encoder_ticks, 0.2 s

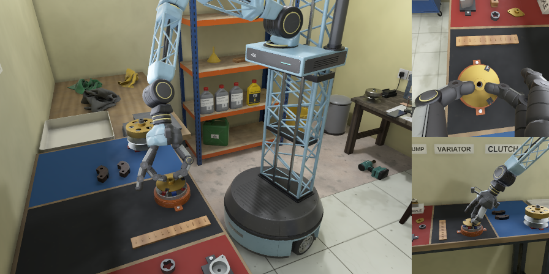R joints 11 65 35 89 -2 16 22, 831 304 63, 20 52 -83, 95 -33 2, 18, tips 0 -23 159, 30 95 176, 0 18 161, -30 95 176. Torso joints 658. Camera 1139 996 616, -48 -74 -47, -83 55 -2
2170,2793,2449,3057,2021,2232,2302,18,0,-23,159,30,95,176,0,18,161,-30,95,176,658

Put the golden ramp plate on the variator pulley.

2170,2799,2449,3054,2020,2231,2300,3,0,-16,155,30,95,176,0,7,155,-30,95,176,658
